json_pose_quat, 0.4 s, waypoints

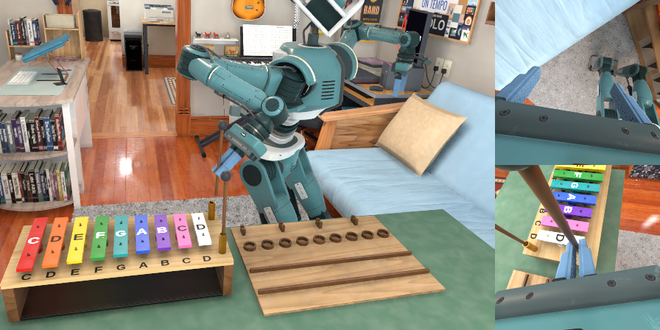R 75 -640 248, -36 -64 -68, -91 41 10, 6. L 282 387 294, 0 0 -100, 0 -100 0, 110. Base. Camera 605 -1454 704, -44 80 -41, 86 51 6
{"right": {"position": [0.075, -0.640, 0.248], "rotation": [0.359, 0.513, -0.760, 0.177], "gripper": 0.006}, "left": {"position": [0.282, 0.387, 0.294], "rotation": [0.000, 1.000, 0.000, 0.000], "gripper": 0.110}, "base": [0.000, 0.000, 0.000]}

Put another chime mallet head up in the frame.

{"right": {"position": [0.060, -0.644, 0.240], "rotation": [0.351, 0.457, -0.792, 0.200], "gripper": 0.000}}
